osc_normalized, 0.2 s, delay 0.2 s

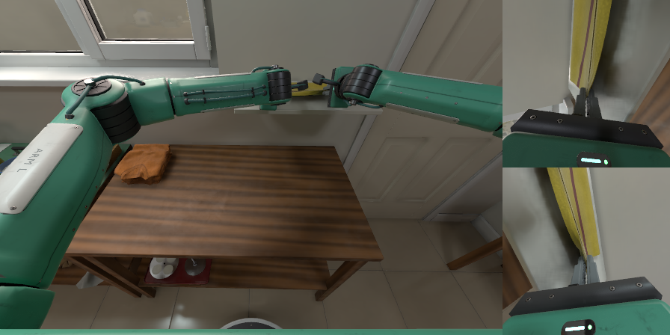R 809 -266 383, 88 5 -46, 47 -4 88, 4. L 807 -47 375, 88 9 -47, -48 4 -88, 4. Base. Head 0 45. Camera 138 -2 681, 70 0 -71, 0 -100 0

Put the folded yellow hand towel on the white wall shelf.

[-0.012, 0.002, -0.017, -0.011, -0.026, 0.003, 0.88, -0.011, -0.004, -0.016, 0.000, -0.026, -0.003, 0.90, 0.000, 0.000, 0.000, 0.000, 0.000]
